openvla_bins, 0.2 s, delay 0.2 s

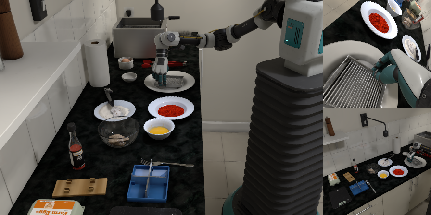R 12 -125 1784, 5 81 59, -17 59 -79, 0, tips 14 41 124, 22 53 126, 3 53 124, -10 40 61, -21 40 55. Base. Camera 818, -3 -87 -50

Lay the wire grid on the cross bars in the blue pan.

128 115 120 128 128 128 0 128 128 128 128 129 128 128 128 128 128 128 127 128 129 127 128 128 128
